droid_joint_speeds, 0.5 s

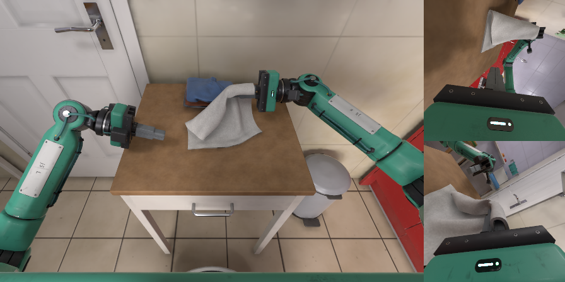R joints 52 40 -54 91 -38 51 33, 626 -63 925, 0 100 -4, 34 3 94, 3. L joints 21 35 -13 113 -76 78 -132, 503 140 877, -1 -95 -33, 15 -32 93, 0. Torso joints 510. Base. Head 0 50. Camera 132 0 1296, 64 0 -77, 0 -100 0

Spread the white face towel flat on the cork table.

[0.00, 0.00, 0.00, 0.00, 0.00, 0.00, 0.00, 0.97, 0.09, 0.04, -0.07, 0.03, -0.06, 0.00, 0.68, 0.96, 0.002, 0.000, 0.000, 0.000, 0.00, 0.00]
